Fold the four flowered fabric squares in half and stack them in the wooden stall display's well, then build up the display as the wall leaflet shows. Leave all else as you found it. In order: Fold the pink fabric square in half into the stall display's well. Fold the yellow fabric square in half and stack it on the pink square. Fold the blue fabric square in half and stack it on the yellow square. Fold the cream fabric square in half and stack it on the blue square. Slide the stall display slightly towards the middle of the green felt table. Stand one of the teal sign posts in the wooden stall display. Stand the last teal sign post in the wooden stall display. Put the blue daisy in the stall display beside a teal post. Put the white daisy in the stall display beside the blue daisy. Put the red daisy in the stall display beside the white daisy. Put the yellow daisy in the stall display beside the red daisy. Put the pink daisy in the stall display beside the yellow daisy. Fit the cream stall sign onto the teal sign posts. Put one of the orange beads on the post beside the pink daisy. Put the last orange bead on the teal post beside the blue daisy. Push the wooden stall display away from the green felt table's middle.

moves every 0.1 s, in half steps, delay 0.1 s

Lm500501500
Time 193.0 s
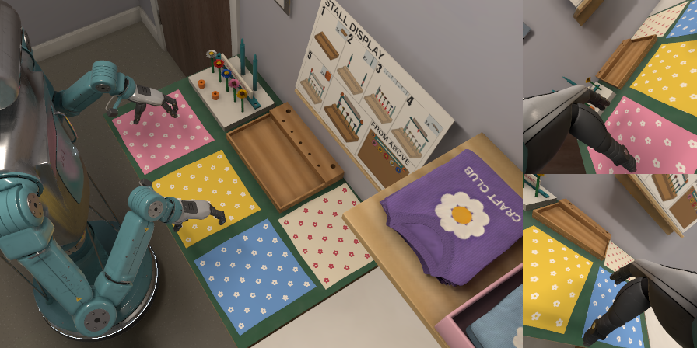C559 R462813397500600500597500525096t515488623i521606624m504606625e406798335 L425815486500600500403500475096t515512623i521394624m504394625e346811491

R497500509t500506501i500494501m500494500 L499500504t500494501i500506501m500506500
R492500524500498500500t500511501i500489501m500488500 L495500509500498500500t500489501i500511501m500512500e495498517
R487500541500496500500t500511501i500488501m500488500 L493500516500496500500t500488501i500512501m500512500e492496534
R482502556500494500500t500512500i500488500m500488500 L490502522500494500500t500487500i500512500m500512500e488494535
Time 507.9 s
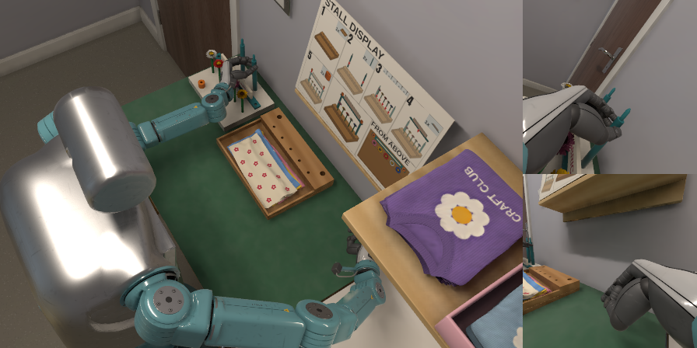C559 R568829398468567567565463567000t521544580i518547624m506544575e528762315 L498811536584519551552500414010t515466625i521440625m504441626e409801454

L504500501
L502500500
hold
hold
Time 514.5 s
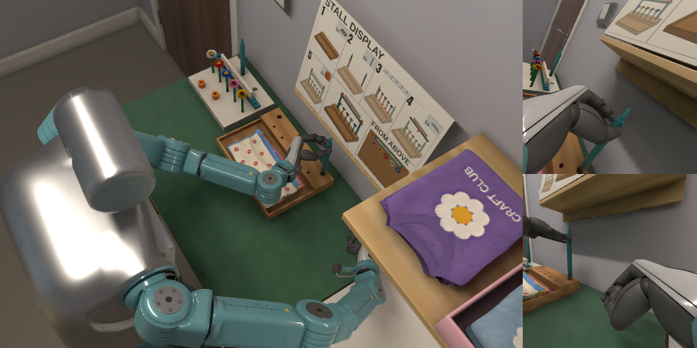C559 R568829398468567567565463567000t521544580i518547624m506544575e528762315 L550801451594524523523502403010t515466624i521441626m505442625e443791437

L500506500e504492509
L500508500e505494507
L500510500e503496506
L500510500
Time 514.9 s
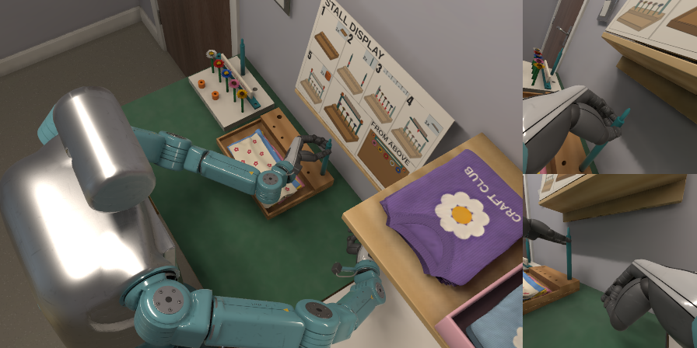C559 R568829398468567567565464567000t521544580i518547624m506544575e528762315 L550803451594526523523501403010t515466624i521441626m505442625e444789439

L500510500
L500508498
L500506500
hold
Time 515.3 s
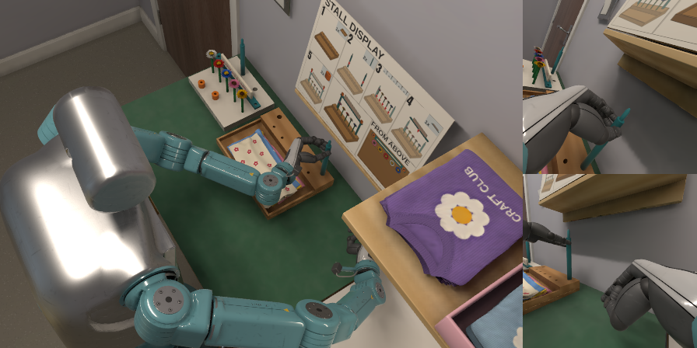C559 R568829398468567567565463567000t521544580i518547624m506544575e528762315 L550804450594526523523501403010t515466624i521441626m505442625e444789439

L500500500
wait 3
L500504500
L500506500
L500506500
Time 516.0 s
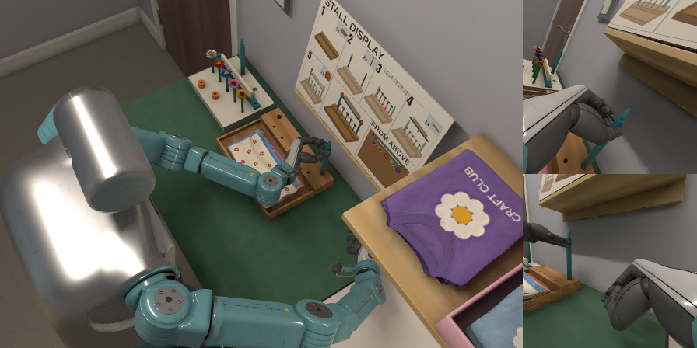C559 R568829398468567567565463567000t521544580i518547624m506544575e528762315 L550805451594526523523501403010t515466624i521441626m505442625e444789439

L500506500
L500508500
L500508500e505496503
L500506500e505494505
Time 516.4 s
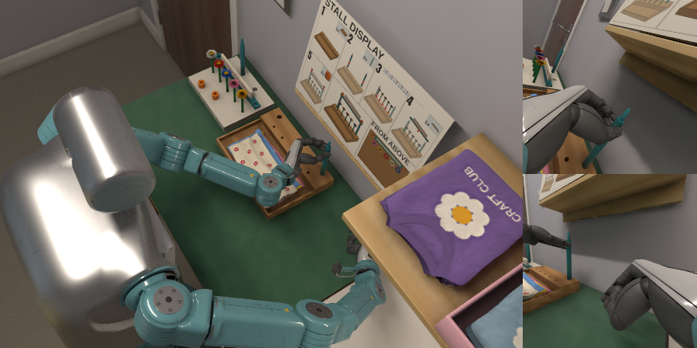C559 R568829398468567567565463567000t521544580i518547624m506544575e528762315 L550806451594526523523501403010t515466624i521441626m505442625e444789438

L500504500
L500504500i499511496m500504499
L500504500
L500504500
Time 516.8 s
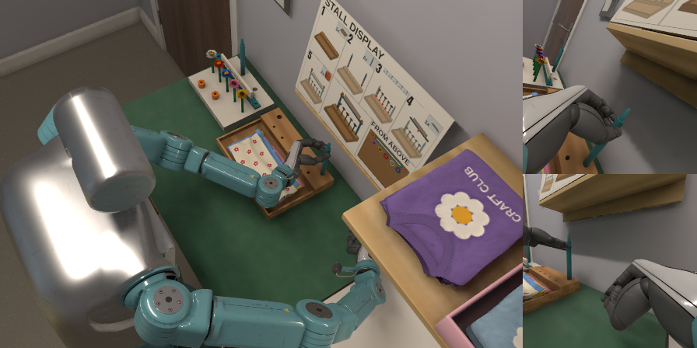C559 R568829398468567567565463567000t521544580i518547624m506544575e528762315 L550808451594526523523501403010t515466624i521441626m505442625e444789439

L500504500
L500506500
L500506500
L500504500
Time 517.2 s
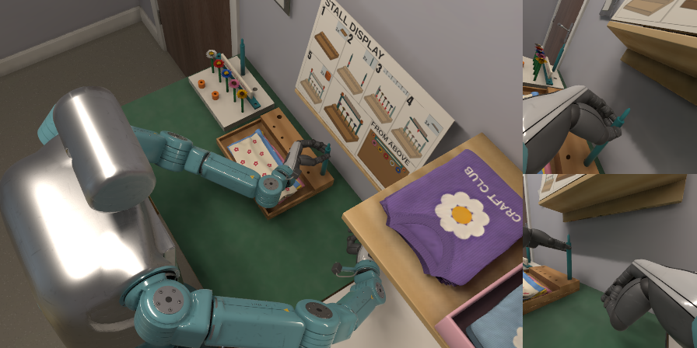C559 R568829398468567567565463567000t521544580i518547624m506544575e528762315 L550808451594526523523501403010t515466624i520441626m504442626e444789439

L500504500
L500504500
L500504500
L500504500
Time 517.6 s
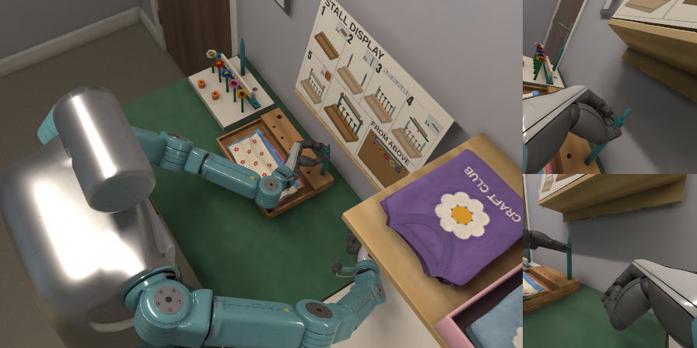C559 R568829398468567567565463567000t521544580i518547624m506544575e528762315 L550809451594526523523501403010t515466624i520441626m504442626e445789438

L500506500
hold
L500506500
hold
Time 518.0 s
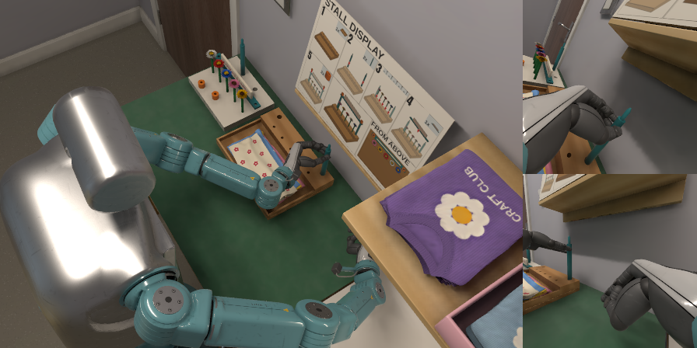C559 R568829398468567567565463567000t521544580i518547624m506544575e528762315 L550810450594526523523501403009t516466624i520441625m504442626e445789438

L500508500e497506494
Le497506494
Lt499485495m500504498
L500500502t499494498i500502499
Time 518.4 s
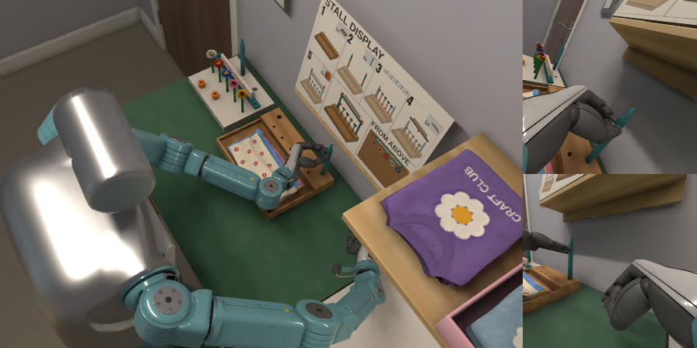C559 R567829398468567567565464567000t521544580i518547624m506544575e528762315 L550811450594526523523501403000t517458622i520447624m504444625e444790437

Lt499500500i501499500m500499500
hold
L500498502t500502501i500499501m500498501
L500496502500500498500t499505501i500496501m500496501
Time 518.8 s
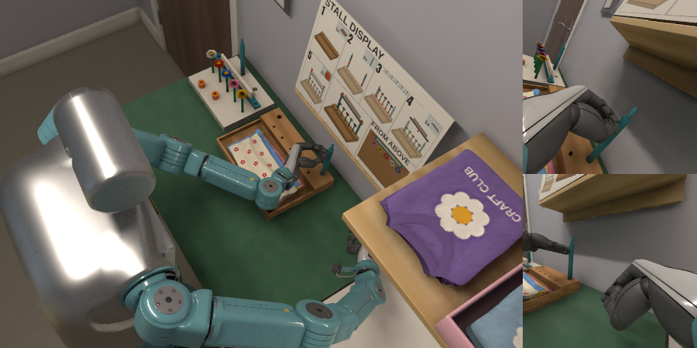C559 R568829398468567567565463567000t521544580i518547624m506544575e528762315 L549811450594526523523501403000t516458622i521445624m504445624e444790437

L498492500501502496500t499510502i500493501m500493501e491508497
L496490499501504492500t500510502i500493501m500493501e485514495
L496488499501504492500t500508501e483516495
L496486501502502489500t500504500e484516493
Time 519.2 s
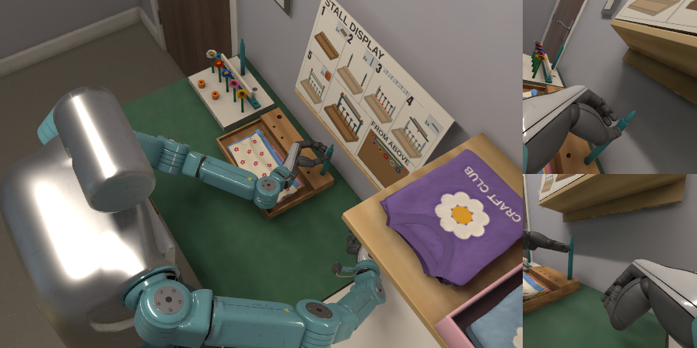C559 R568829398468567567565463567000t521544580i518547624m506544575e528762315 L549809450595523521522500402013t515466624i521439625m504438625e442791437

L498484500502504489500t500501500e486516490
L500484500502504489500e486514488
L498484500502504489500e487514486
L498484500502504489500e487514484
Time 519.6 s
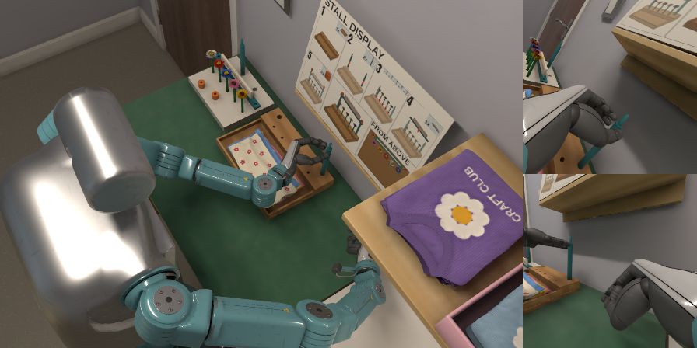C559 R568829398468567567565463567000t521544580i518547624m506544575e528762315 L549806451597516519519500402018t515470624i521437625m504437626e439794435

L500486500501502492500e489512482
L500488500501502492500e493510481
L502490500501502494500e493508485
L500492500501502496500e494506489
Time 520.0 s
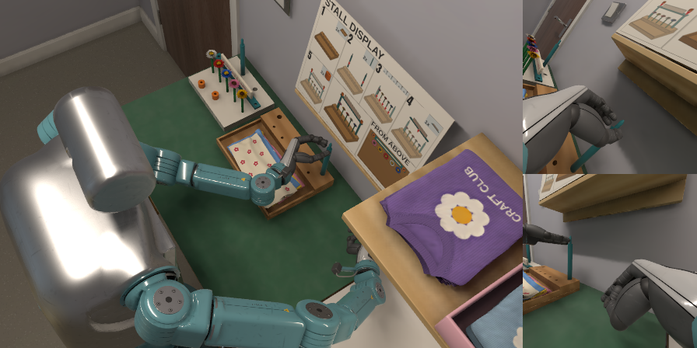C559 R568829398468567567565463567000t521544580i518547624m506544575e528762315 L549802451598509517517500401018t515470624i521437625m504437626e437797432

Le497502492
L500498500500500498500
hold
hold
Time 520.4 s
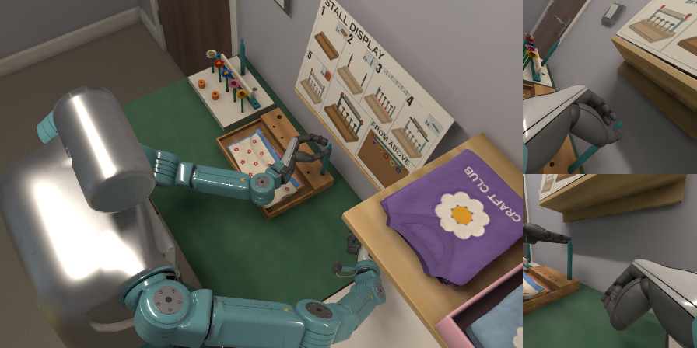C559 R568829398468567567565463567000t521544580i518547624m506544575e528762315 L549801451598507516516500401018t515470624i521437625m504437626e436798430

hold
L504498501t500494500i500505500m500506500
L507498503
L511496502500500502500i500506500m500506500
L511496504t500495500i500506500m500506500
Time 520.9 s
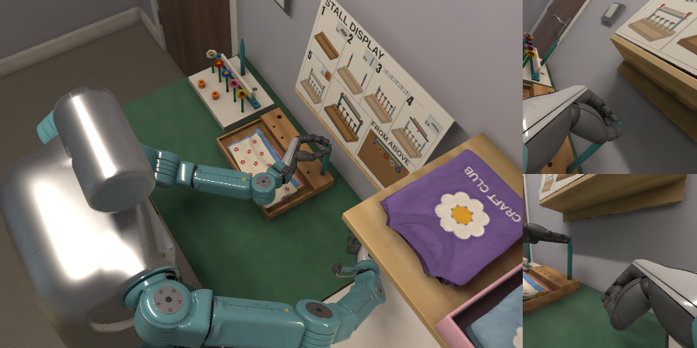C559 R568829398468567567565463567000t521544580i518547624m506544575e528762315 L549801451598507516516500401010t515466625i521441626m504441626e437797430

L509498505500500502500t500495500i500506500m500506500e510492508
L507500503t500495500i500506500m500506500e506494511
Lt500498499i500502499m500502499
Lt500494497i500503498
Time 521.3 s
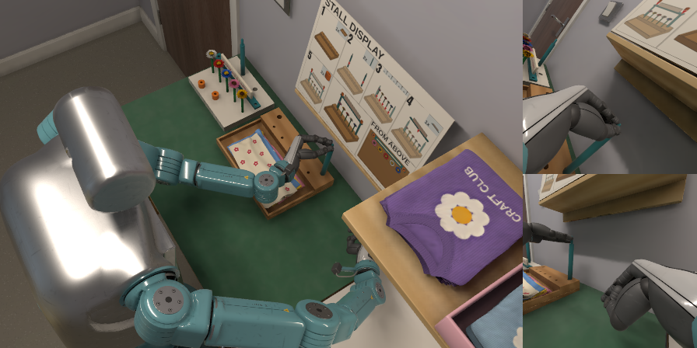C559 R567829398468567567565463567000t521544580i518547624m506544575e528762315 L551801451598508516516500401000t515462625i521447626m504447626e439796431

Lt501492497i500504498m500501498
Lt501490497m500503499
Li500501499m500503499
Li500501499
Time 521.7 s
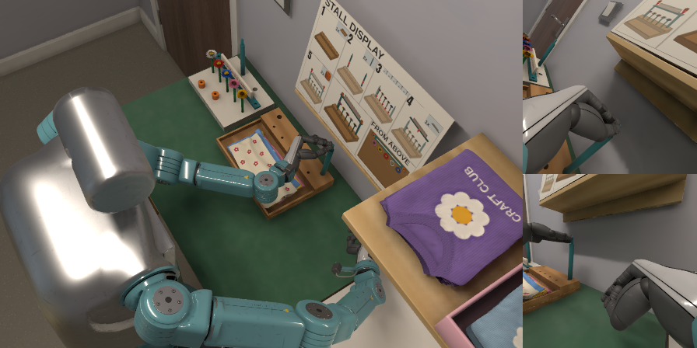C559 R568829398468567567565463567000t521544580i518547624m506544575e528762314 L551800451598508516516500401000t515460624i521452625m504448625e439796431

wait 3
L500500500
hold
L502502502
Lt502492498i500502499m500502500
L500500500
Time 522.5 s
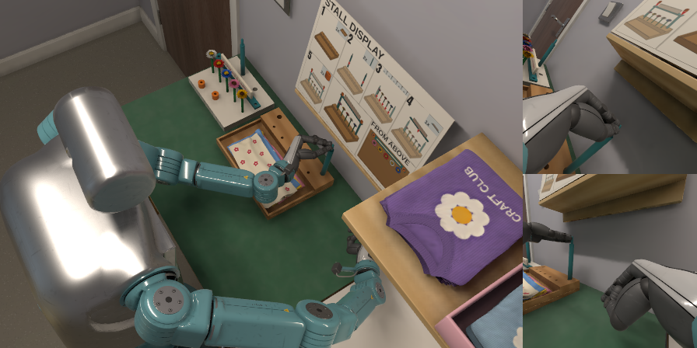C559 R568829398468567567565463567000t521544580i518547624m506544575e528762314 L551800451598508516516500401000t514460624i521452625m504450625e439796431

Lt502493498i500501499
Lm500501499
hold
Lt502494498i500500499
L504502501t501498499i500496500m500498500
Lt501505500i501491501m500492501
L504502501t501509500i501490500m500491500
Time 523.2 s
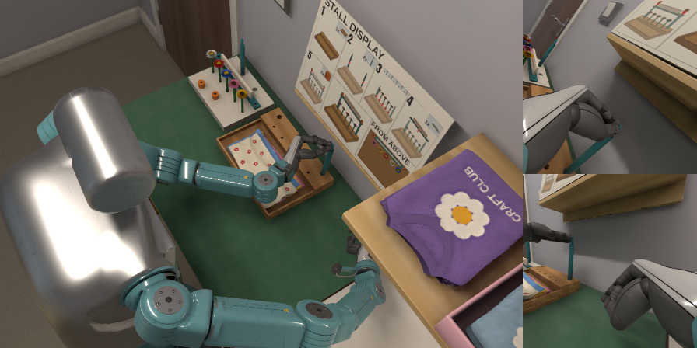C559 R568829398468567567565463567000t521544580i518547624m506544575e528762314 L551800451598509516516500401000t514460624i521452625m504450625e439796431

Lt501509500i501487501m500491500
Lt500508500i500491500
Lt500503500
hold
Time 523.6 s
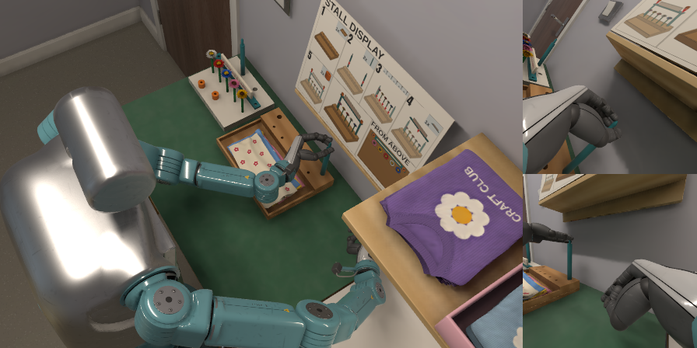C559 R568829398468567567565463567000t521544580i518547624m506544575e528762314 L552801451598509516516500401015t515469624i522439626m504439625e439796431

Lt501498501i499500500
hold
hold
hold
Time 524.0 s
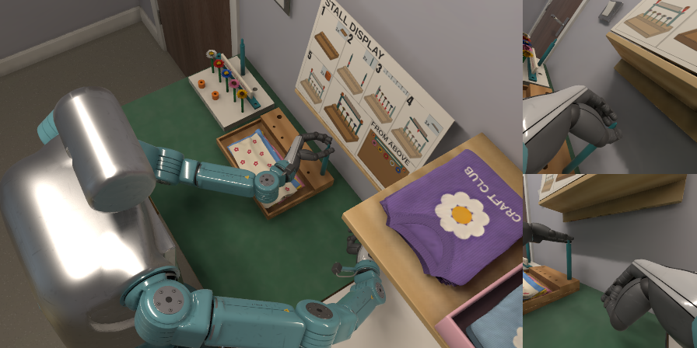C559 R568829398468567567565463567000t521544580i518547624m506544575e528762314 L552801451598509516516500401016t515469625i521438626m504439625e439796431

hold
hold
hold
L498502498
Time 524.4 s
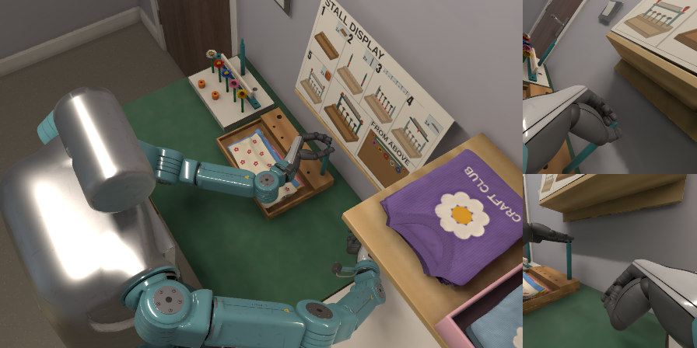C559 R568829398468567567565463567000t521544580i518547624m506544575e528762314 L552801451598509516516500401015t515468625i521438626m504439625e439796431

L495502497
L495500497
L497500496
hold
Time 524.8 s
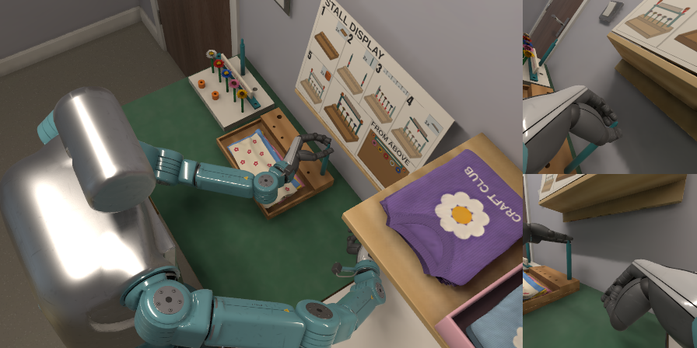C559 R568829398468567567565463567000t521544580i518547624m506544575e528762314 L551801451598509516516500401015t515468625i521438626m504439625e438796431

hold
hold
Lt500494500i500506500m500504501
hold
Lt500494500i500506500m500505500
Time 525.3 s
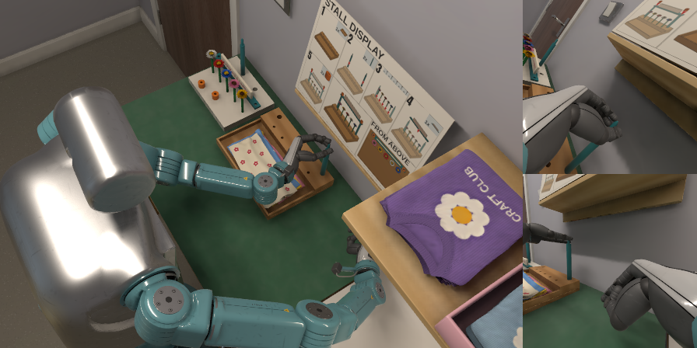C559 R568829398468567567565463567000t521544580i518547624m506544575e528762314 L551801451598509516516500401010t515466625i521441626m504440626e438796431

Lt500494500i500506500m500506500
Lt500499499i500501499m500506499
Lt500495498i500503498m500501499
Lt501490496i500505498m500501498
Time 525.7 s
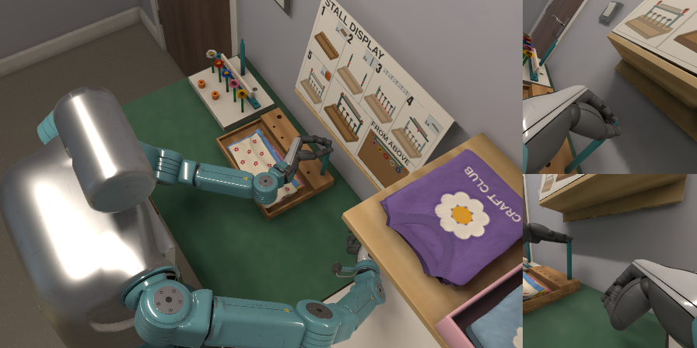C559 R568829398468567567565463567000t521544580i518547624m506544575e528762314 L551801451598509516516500401005t515464625i521444626m504445626e438796431

Lt501487496i500506498m500501498
Lm500503498
Lt501490497m500504498
Lt501491497
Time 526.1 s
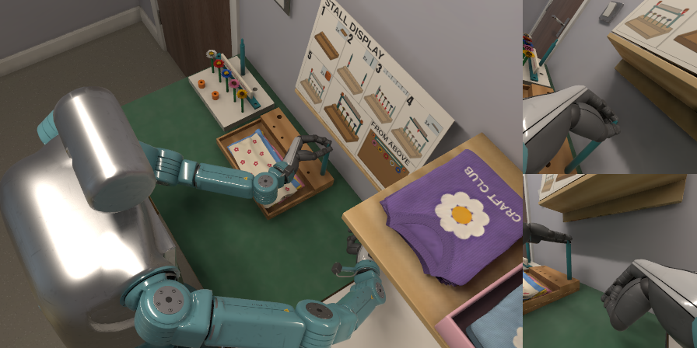C559 R568829398468567567565463567000t521544580i518547624m506544575e528762314 L551801451598509516516500401003t515461624i522444626m504443625e438796431

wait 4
L500502500
hold
L500504500
hold
L502506500
Le498504490
L500508500
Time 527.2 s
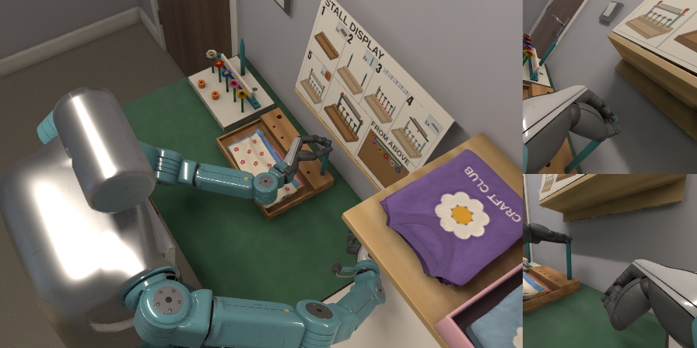C559 R568829398468567567565463567000t521544580i518547624m506544575e528762315 L551801451598508516516500401002t516461624i522445625m504443625e439796431

hold
hold
hold
L500510500e496502491
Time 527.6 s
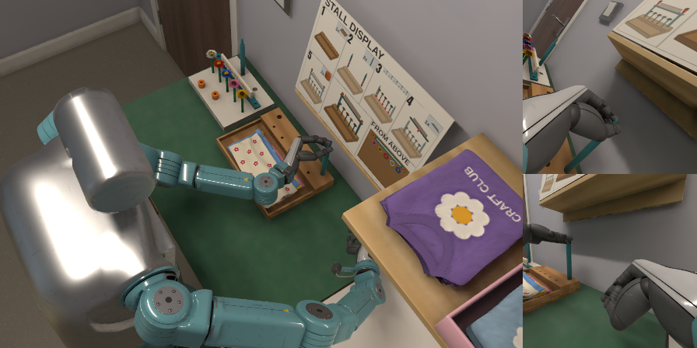C559 R568829398468567567565463567000t521544580i518547624m506544575e528762314 L551801451598508516516500401002t516461624i522445625m504443625e438797430

Le496504487
L498512500498500502500
L498514502e496504489
Le496504487
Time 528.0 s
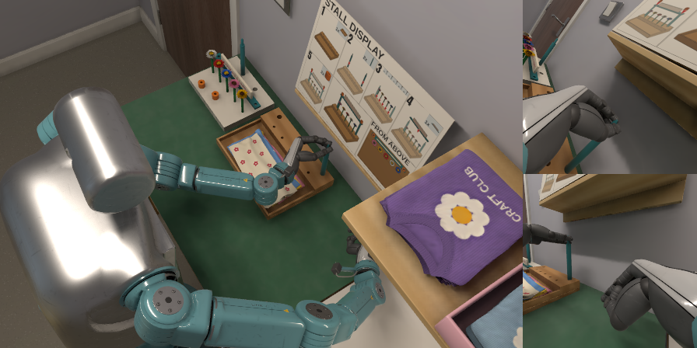C559 R567829398468567567565463567000t521544580i518547624m506544575e528762314 L551802450598508516516500401002t516461624i522445625m504443625e438797428

L498516500
Le496504489
L500518500
L498520500e497504484
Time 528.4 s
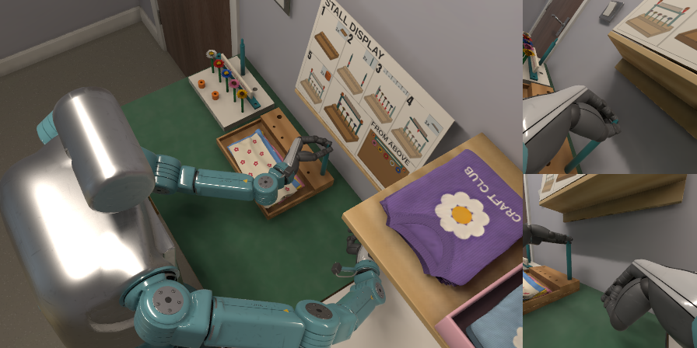C559 R567829398468567567565463567000t521544580i518547624m506544575e528762314 L551802450598508516516500401002t517461624i522445625m504443625e438797426

L498522502e495504483
L500500502498500502500e499500506
hold
hold
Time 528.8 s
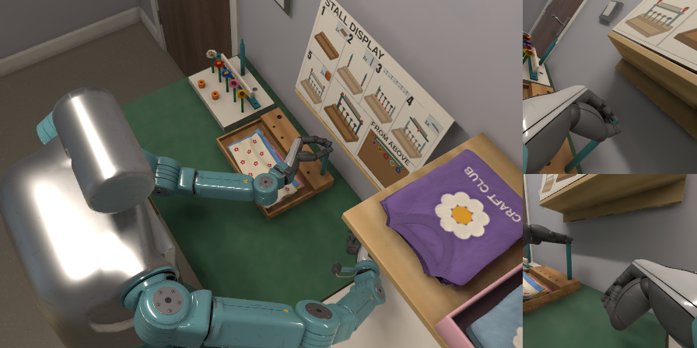C559 R568829398468567567565463567000t521544580i518547624m506544575e528762315 L551802450598509516516500401002t516461624i521445625m504444625e438798424

hold
hold
hold
L498502502
Le499500508
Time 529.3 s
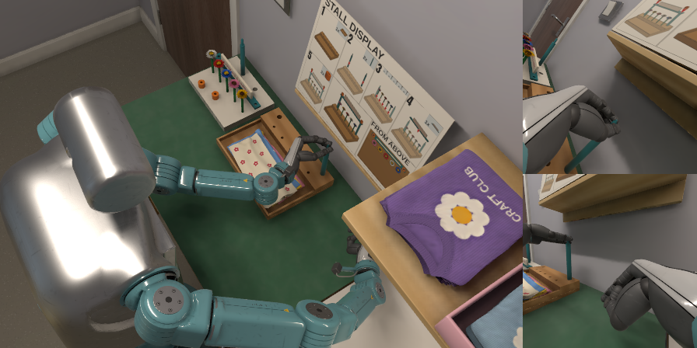C559 R568829398468567567565463567000t521544580i518547624m506544575e528762314 L551801450598509516516500401001t516461624i521445625m504444625e438797425

L500500500
L500498500e502498514
Le501496516
L500498500t500497499i499502499m500501500
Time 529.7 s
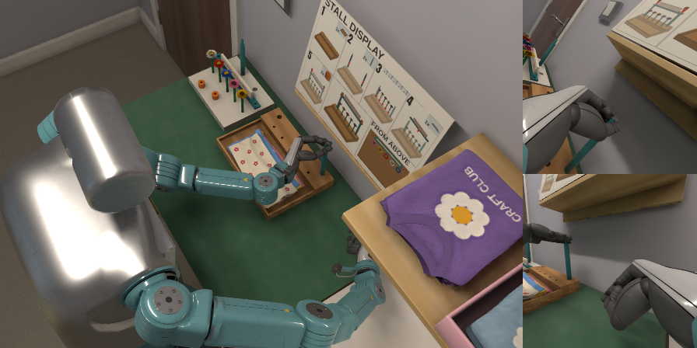C559 R568829398468567567565463567000t521544580i518547624m506544575e528762314 L551801451598509516516500401000t516457623i521447625m504445624e438797427

L500496500e502496512
L500496500e502498514
Lt500499500i500501500m500499500
Lt501500500
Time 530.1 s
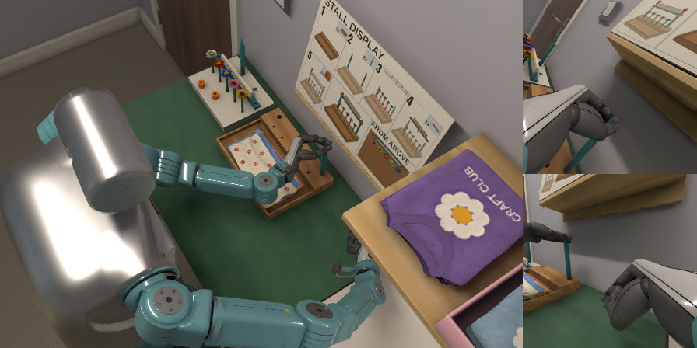C559 R568829398468567567565464567000t521544580i518547624m506544575e528762314 L551801451598509516516500401000t515457623i520447624m504446624e438797430

hold
L500500500
hold
Lt500498501i500503501m500504501
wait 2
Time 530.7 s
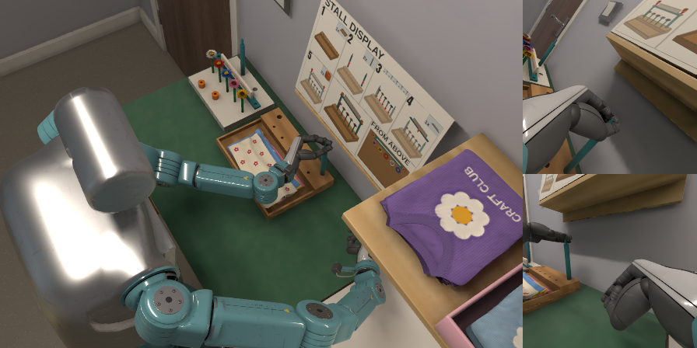C559 R568829398468567567565463567000t521544580i518547624m506544575e528762314 L551801451598509516516500401000t515458624i521446626m504445625e438797430

Lt500498499i500504498m500499499
L500498500t501493497i500506497m500500498
L500492500i500505498m500500499e501496508
L500484500t501489497i500505499m500502500e502494514
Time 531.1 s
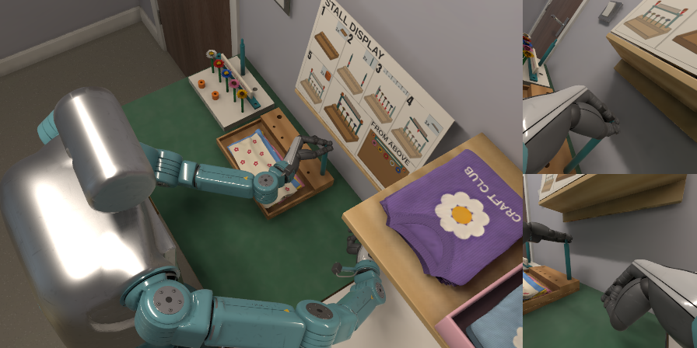C559 R568829398468567567565463567000t521544580i518547624m506544575e528762314 L551800451598509516516500401000t515460625i521449626m504447624e438797430

L500476500t501490497e501494516
L498478498t501492498e502496514
L500480500t501496499i499503499e502496514
L500484500t501495499i499504499e502494514
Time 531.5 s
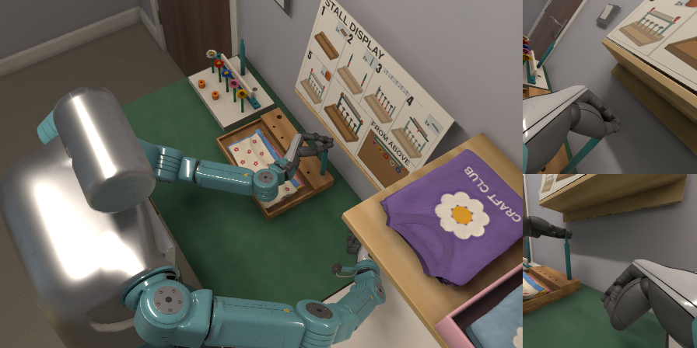C559 R568829398468567567565463567000t521544580i518547624m506544575e528762315 L551796451598509516516500401000t514457624i522449626m504448625e439795433

L500486498t501494498i499505498e504494511
hold
hold
L500500500t502493498m500501500
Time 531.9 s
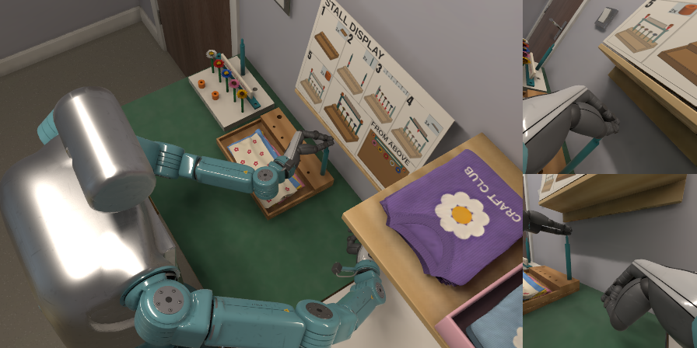C559 R568829398468567567565463567000t521544580i518547624m506544575e528762314 L551794450598509516516500401000t514458625i521451625m504449625e439794435

Lt502494498i500502499
Lt502496499i499500500
Lt501497499i500499500
hold
Lt501496499
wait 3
Lt501496499
hold
Lt501497499
Li501499500
hold
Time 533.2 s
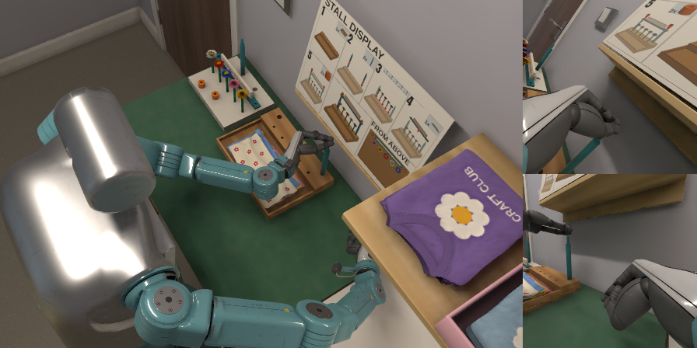C559 R568829398468567567565463567000t521544580i518547624m506544575e528762314 L551794450598509516516500401000t514459625i522451625m504449625e439794435

hold
hold
Li500498500
hold
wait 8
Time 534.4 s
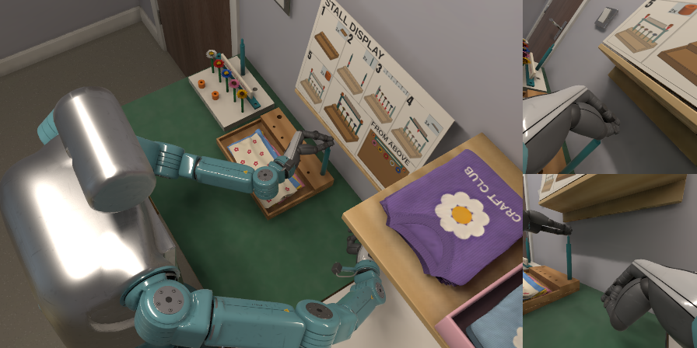C559 R568829398468567567565463567000t521544580i518547624m506544575e528762314 L551794450598509516516500401000t514459625i522451625m504449625e439794435

hold
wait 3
Lt500498498
hold
Lt500497499
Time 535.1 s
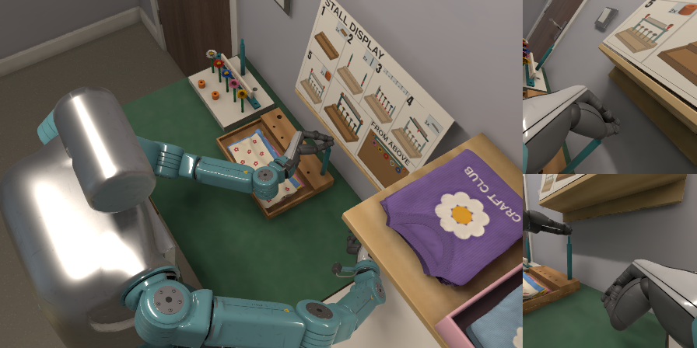C559 R568829398468567567565463567000t521544580i518547624m506544575e528762314 L551794450598509516516500401000t514460625i522451625m504449625e439794435

Lt501495499i500499500
hold
L502500498
L503500495t501496499e507494507
L503498493e508490511
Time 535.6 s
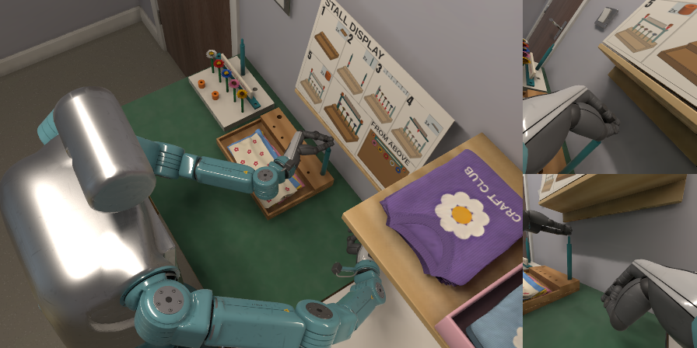C559 R568829398468567567565463567000t521544580i518547624m506544575e528762314 L551794450598509516516500401000t513459624i522451625m504449625e439794435

Li501498500e506492509
Lt501497499i501498500
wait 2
Li500498500
Lt501496499i500498500
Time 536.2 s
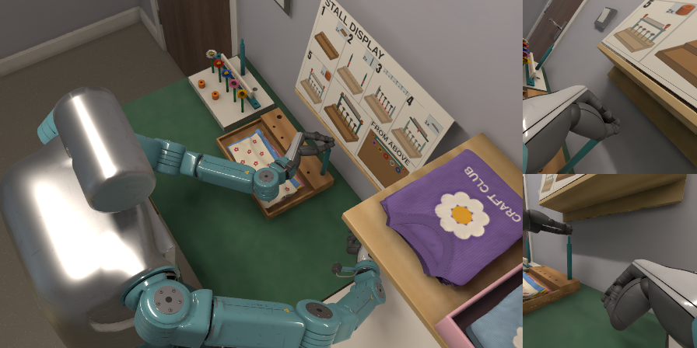C559 R568829398468567567565463567000t521544580i518547624m506544575e528762315 L551793449598509516516500401000t513459624i522451625m504449625e441793437

Li500498500
hold
hold
hold
Lt500497499
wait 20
L500502500e501498508
L498504502e502496510
L498504502e501498506
L500504500
